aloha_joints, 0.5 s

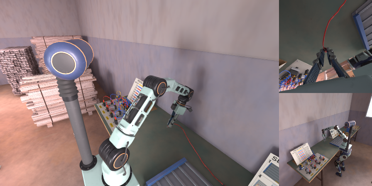R joints -11 41 -1 78 13 78 32, 521 146 175, -30 15 -94, -44 -90 0, 13. Torso joints 368. Base. Camera -76 -413 818, 46 78 -43, 86 -51 -2
[-0.195, 0.707, -0.023, 1.356, 0.218, 1.362, 0.558, 0.09, 0.368, 0.000, 0.000, 0.000]

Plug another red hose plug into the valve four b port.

[-0.446, 0.626, 0.034, 1.364, 0.069, 1.267, 0.584, 0.00, 0.368, 0.000, 0.000, 0.000]
